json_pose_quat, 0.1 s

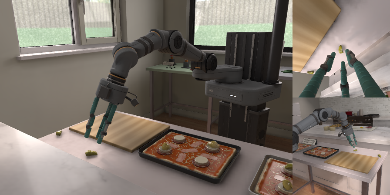R 825 29 70, 41 -7 -91, -14 98 -14, 41. Base. Camera 1102 749 421, -54 -79 -28, -82 57 -2
{"arm": {"position": [0.825, 0.029, 0.070], "rotation": [0.205, -0.086, 0.973, -0.055], "gripper": 0.041}, "base": [0.000, 0.000, 0.000]}

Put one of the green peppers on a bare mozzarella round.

{"arm": {"position": [0.832, 0.026, 0.064], "rotation": [0.211, -0.087, 0.972, -0.056]}}
